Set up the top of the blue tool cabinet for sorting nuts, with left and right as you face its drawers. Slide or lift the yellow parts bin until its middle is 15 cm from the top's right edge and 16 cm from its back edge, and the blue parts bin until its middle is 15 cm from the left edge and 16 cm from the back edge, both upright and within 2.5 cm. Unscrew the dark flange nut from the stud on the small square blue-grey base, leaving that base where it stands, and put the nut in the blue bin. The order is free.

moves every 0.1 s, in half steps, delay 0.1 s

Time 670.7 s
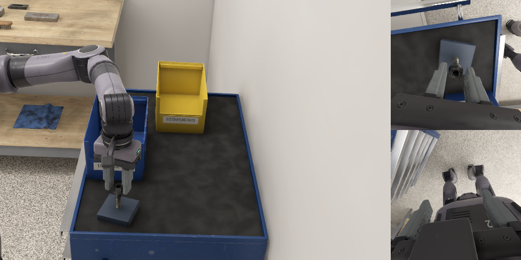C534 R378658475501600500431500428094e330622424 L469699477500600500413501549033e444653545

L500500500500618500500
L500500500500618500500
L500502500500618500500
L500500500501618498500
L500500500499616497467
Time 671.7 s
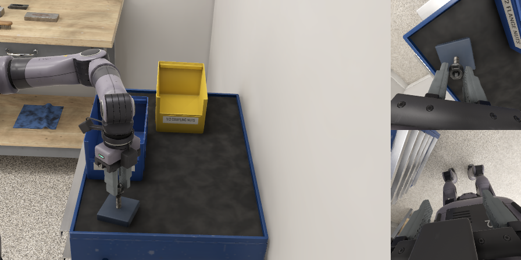C534 R377658475501600500431500428094e330623424 L469699477500600499551501586022e445655545

L500506500499382502500e499492502
L500506500499382502500
L500506500501382503500
L500508500501382503500
L500508500499382502500
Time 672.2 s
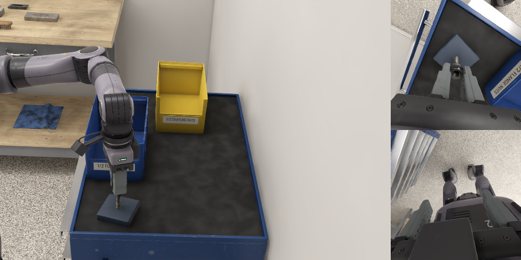C534 R377658475501600500431500428094e330623424 L469699477500600500446500584022e444653545

L500508500500382500500
L500508500502380501500e497492501
L500508500501382503500e498492499
L500506500499382502500e498490499
L500506500500382500500
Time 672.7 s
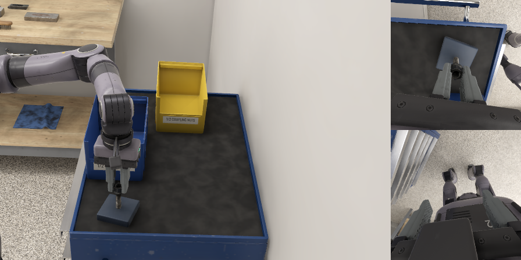C534 R377658475501600500431500428094e330623424 L468699477500600500401500488020e444651545

L500506500502380501500
L500506500501382503500
L500506500501382503500
L500506500501382503500
L500506500499380502500
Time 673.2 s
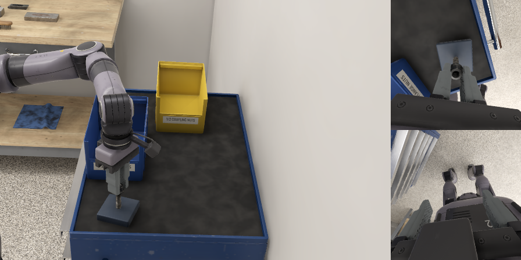C534 R377658475501600500431500428094e330623424 L468699477500600500467501405020e443650544

L500506500499382502500
L500506500501382503500e496488498
L500504500501382503500
L500502500501384503513
L500502500501396503500
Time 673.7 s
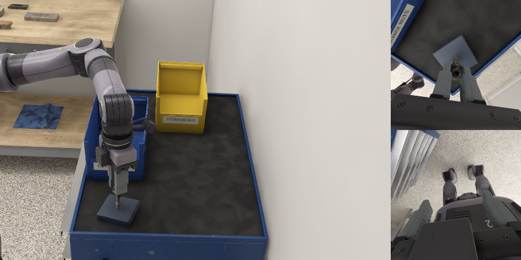C534 R377658475501600500431500428094e330623424 L468699477500600500571500429020e443647544

L500502500499416502500
L500502500500452500500
L500500500500482500500
hold
hold
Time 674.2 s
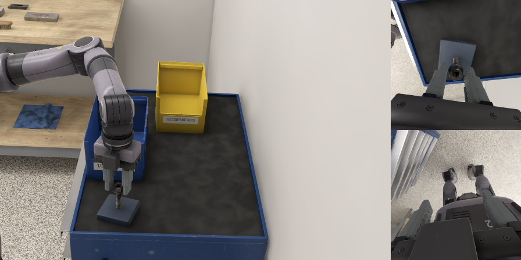C534 R378658475501600500431500428094e330623424 L468699477500600500596500473033e442647544

hold
hold
L500500500500550500500
L500500500500600500500
L502500501501616498500
L500500500501618498500e500502500
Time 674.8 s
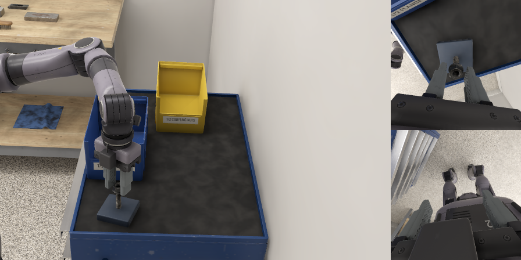C534 R378658475501600500431500428094e330622424 L468699477500600500573500432033e443648544

L500500500500620500500
L500498500500618500500
L502500501498618499500
L500502500498618499500
L500500500501618498500
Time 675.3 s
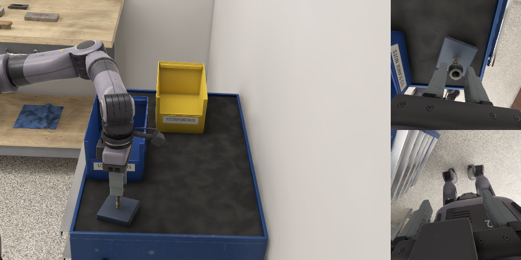C534 R378658475501600500431500428094e330623424 L469699477500600500471500404033e444650545

L500498500501618498500e500502500
L500500500501618498500
L500500500498618499500
L500500500500618500500
L500500500500618500500
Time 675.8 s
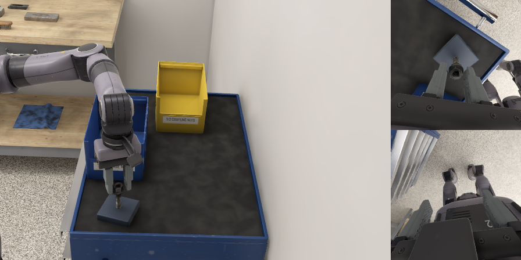C534 R378658475501600500431500428094e330623424 L469699477500600500401500485033e444652545

L500500500500618500500e500502500
L500500500499618497500
L500498500499618497500
L500500500500618500500
L500500500500618500500
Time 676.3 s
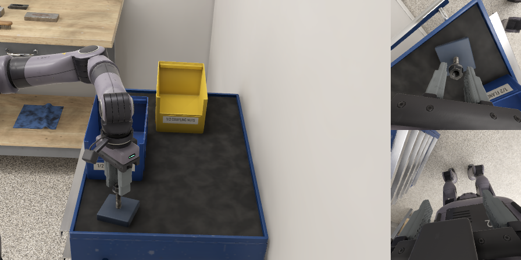C534 R377658475501600500431500428094e330623424 L469698477500600500443501582033e444654545

L500502500501618498500
L500500500501618498500e500502500
L500500500500616500467
L500500500500602500500
L500500500500576500500
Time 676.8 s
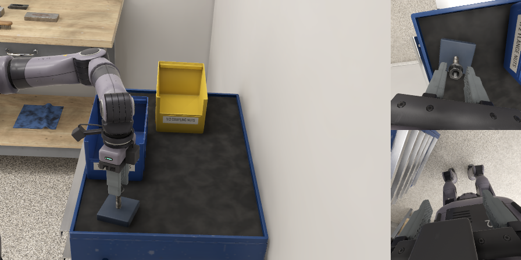C534 R377658475501600500431500428094e330623424 L468699477500600500547501588033e445655545

L500500500500500500500
L500500500500422500500e499492502
L500504500500388500500
L500506500500384500500
L500506500499382502500
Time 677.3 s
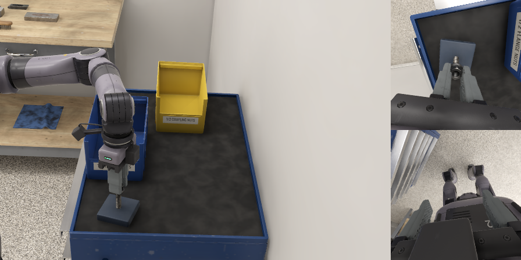C534 R377658475501600500431500428094e330622423 L469698477500600500510500599020e445654545

L500506500499380502500
L500508500501382503500e497492501
L500508500499382502500
L500508500499380502500
L500508500499382502500
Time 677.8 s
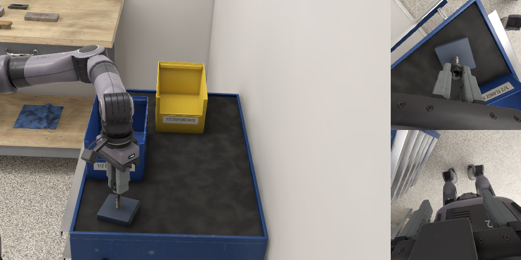C534 R377658475501600500431500428094e330623424 L469698477501600500415501552020e444652545

L500508500499382502500
L500508500501380503500
L500508500501380503500e498494499
L500508500499380502500e497488501
L500508500501382503500
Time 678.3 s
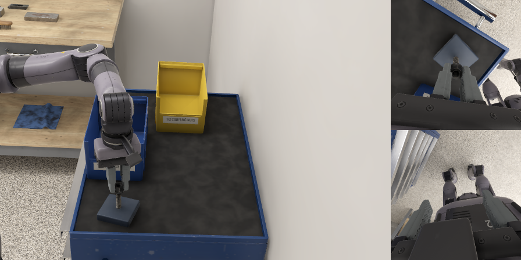C534 R377658475501600500431500428094e330623424 L469698477501600500416501446020e444650545

L500508500501382503500
L500508500501382503500
L500508500501380503500
L500508500499380502500
L500508500499380502500
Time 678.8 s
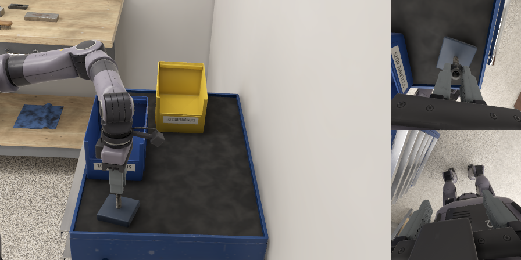C534 R377658475501600500431500428094e330623424 L469698477500600500512500401020e443649545

L500506500501382503500e496490498
L500504500501384503500
L500504500499398502500
L500504500499416502500
L500504500499450502500
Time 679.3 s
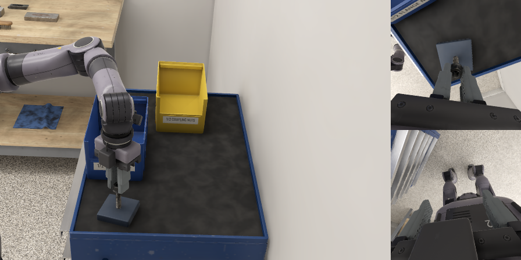C534 R377658475501600500431500428094e330623424 L469698477500600500591500459020e442647544

hold
L500498500
L500494500
hold
hold
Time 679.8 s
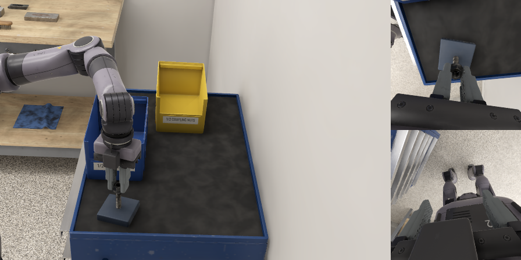C534 R378658475500600500431500428094e330623424 L469698477500600500596500473020e442647545

L500498500
L500502500500500500513
L500504500
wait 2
L500502500500508500500
L500500500500550500500
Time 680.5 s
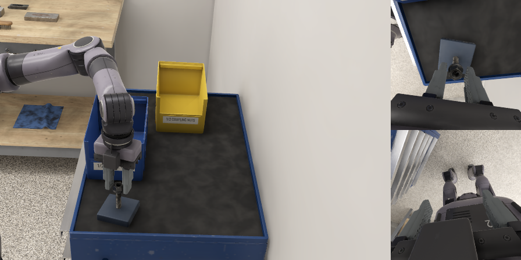C534 R378658475501600500431500428094e330623424 L469699477500600500596500473033e443647544

L500500500500594500500
L500500500500614500500
L500500500500618500500e500502500
L500500500501618498500
L500500500499618497500
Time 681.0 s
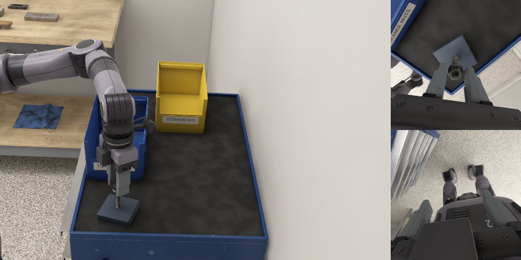C534 R378658475501600500431500428094e330623424 L469698477500600500537501407033e443648544

L500500500500620500500
L500500500500618500500
L500500500499618497500
L500498500499618497500
L500500500500618500500e500500500
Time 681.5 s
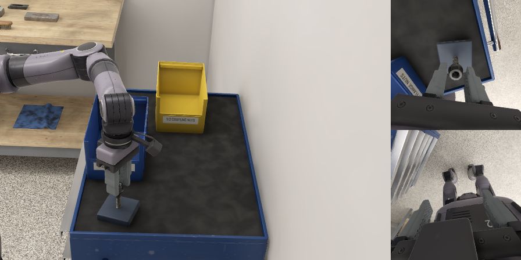C534 R377658475501600500431500428094e330623424 L469698477501600500432500427033e444651545

L500500500500618500500
L500498500501618498500
L500500500501618498500
L500500500500618500500
L500500500500616500500
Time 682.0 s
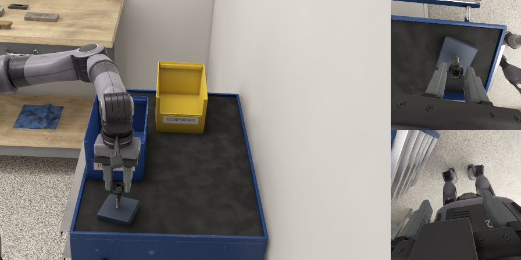C534 R378658475501600500431500428094e330623424 L469698477500600500404500529033e444653545

L500500500498618499500
L500500500498618499500e501500503
L500500500501618498500
L500500500501618498500
L500502500500616500500
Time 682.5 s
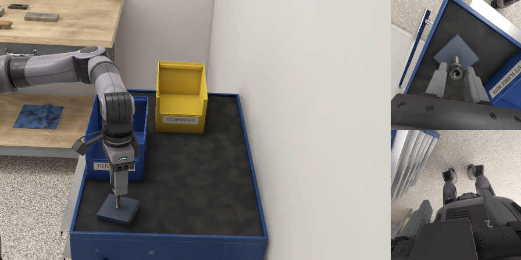C534 R377658475501600500431500428094e330622424 L468698477500600500484500599033e445654545

L502500501500616500467
L500500500501604498500
L498500499501576498500
L500500500500500500500
L500500500499424502500e498492504
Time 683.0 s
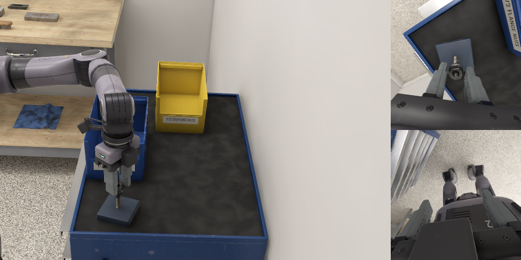C534 R377658475501600500431500428094e330622423 L468698477500600500564500577033e445655544

L500504500499388502500
L500504500500382500500
L500504500500382500500
L500502500499382502500
L500502500499382502500e498492504
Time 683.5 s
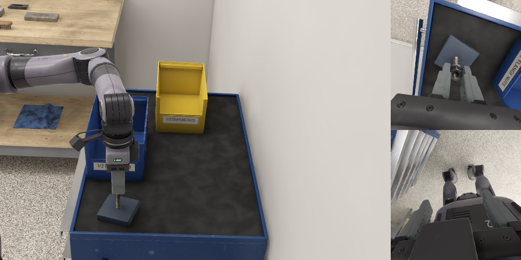C534 R377658475501600500431500428094e330623424 L469699477500600500465500594020e445654545

L500502500499382502500
L500502500499382502500
L500502500499380502500
L500504500501380503500
L500504500501382503500e496488498
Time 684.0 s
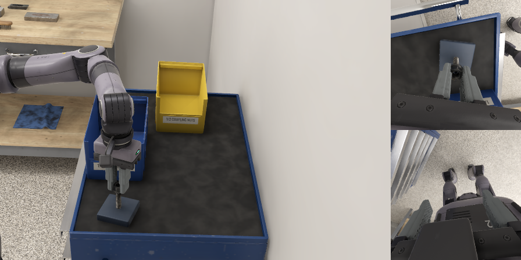C534 R377658475501600500431500428094e330622424 L469699477501600500400501510020e444652545

L500504500500382500500
L500504500500380500500
L500504500499382502500
L500504500501382503500
L500504500501382503500
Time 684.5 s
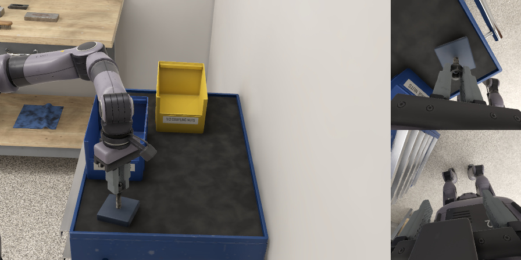C534 R377658475501600500431500428094e330623424 L469699477501600500447500415020e444650545

L500504500501382503500
L500504500499382502500
L500504500500380500500e497490501
L500502500502382501500
L500498500501386503500
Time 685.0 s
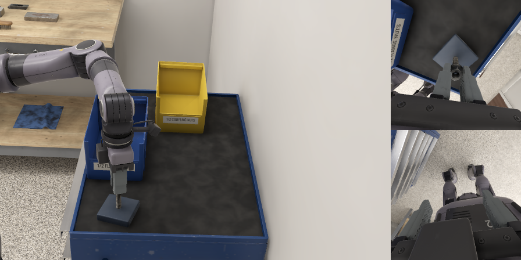C534 R377658475501600500431500428094e330623424 L469698477500600500554500416020e443648544

L500498500499396502500
L500498500500416500500
L500500500500452500500
L500500500500484500500
L500494500
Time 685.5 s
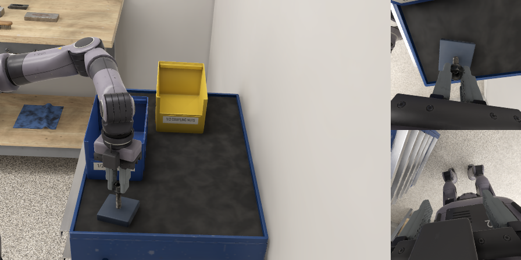C534 R377658475501600500431500428094e330623424 L469698477500600500596500473020e443647544

L500490500
hold
hold
hold
L499478506500498500500
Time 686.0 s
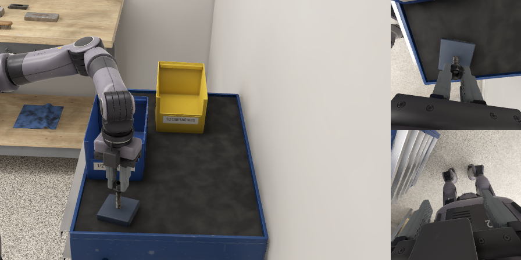C534 R378658475501600500431500428094e330623424 L469697477500600500596500473020e443647544

L497456514500496500500e492476511
L497442528500494500500
L495442543500492500500
L494450562500490500500
L491466579502486501500
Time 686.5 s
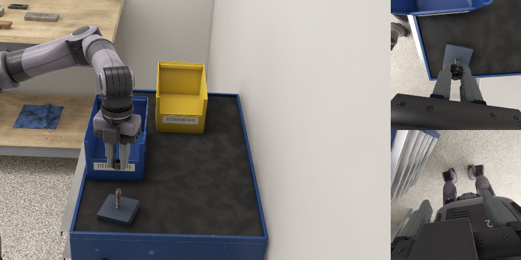C534 R378658475501600500431500428094e330623424 L467683487500600500598500479020e441641553

L490484590502484501500
L490496595500486500500
L491502597500486500500
L491504597502484501500
L490504595502484501500
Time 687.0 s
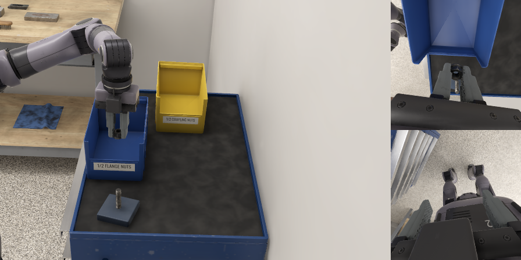C534 R378658475501600500431500428094e330623424 L464682513500600500600500494020e438647577

L491502588502486501500
L493502573500490500500
L495502552500492500500
L497500526
hold
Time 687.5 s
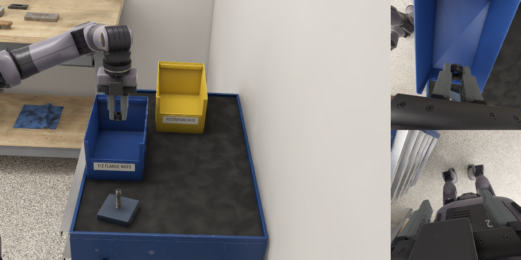C534 R378658475501600500431500428094e330623424 L462682530500600500600500503020e433655590

hold
L500500500
L500504500
L498522499
L496544498
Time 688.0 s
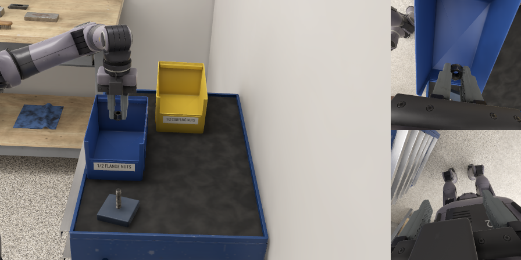C534 R377658475501600500431500428094e330623424 L462684530500600500600500503020e433656590

L496568498
L498584499
L500592500
L501586498
L501570498
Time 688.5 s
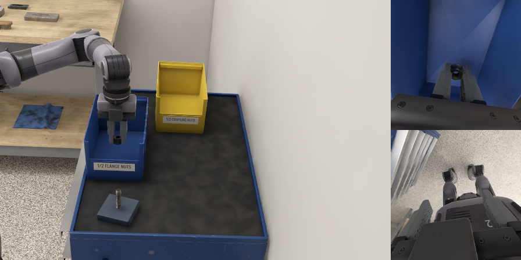C534 R378658475501600500431500428094e330623424 L462706529500600500600500503020e432663594

L500552500
L500536500
L500526500500500500520
L498514499
L500504500
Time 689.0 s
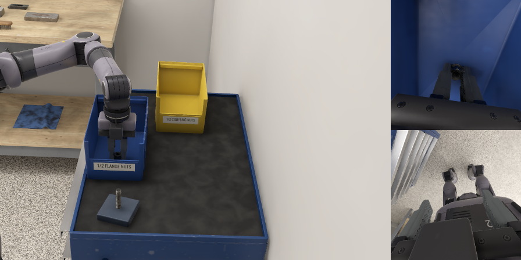C534 R378658475501600500431500428094e330623424 L462716529500600500600500503020e431665595

hold
hold
hold
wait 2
R500496500 L500496500e498488499
R500482500e497480501 L500482500e500474500
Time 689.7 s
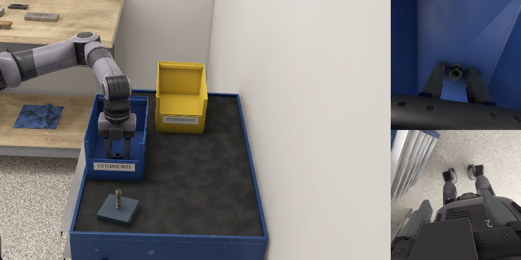C534 R378658475501600500431500428094e330622424 L462716529500600500600500503040e431664595

R500466500e499466502 L498466499e500466500
R500454500e499458502 L498454499e500460500
R500450500e499456502 L500450500e500456500
R500454500e499458502 L500454500e500458500
R500462500e500460500 L500464500e500462500
